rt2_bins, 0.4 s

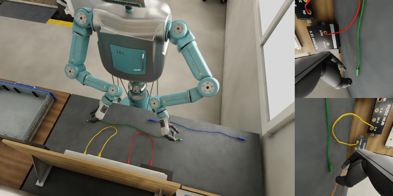R 417 -159 903, 15 -79 -60, 98 19 -1, 17, tips 15 24 124, 16 69 125, 6 44 74. L 410 346 902, 1 80 -60, -100 3 2, 17, tips 15 -25 125, 15 -69 125, 6 -44 74. Base. Camera 840 281 1947, -51 -12 -85, -24 97 0

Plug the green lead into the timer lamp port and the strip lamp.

0 128 128 124 128 128 128 209 128 128 128 128 128 128 128 128 128 128 128 124 129 127 129 212 128 128 128 128 128 128 128 128 128 128 128 128
